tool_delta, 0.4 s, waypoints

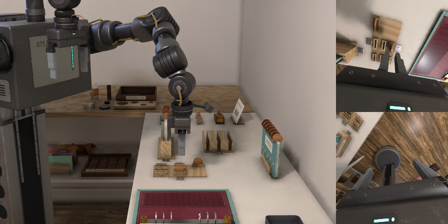R -282 228 1202, 0 100 0, -53 0 -85, 110. L 42 485 1236, 0 100 0, 0 0 -100, 16. Camera 570, 0 28 96, 100 0 0

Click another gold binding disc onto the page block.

R500500500500500500500 L500500554499500500500
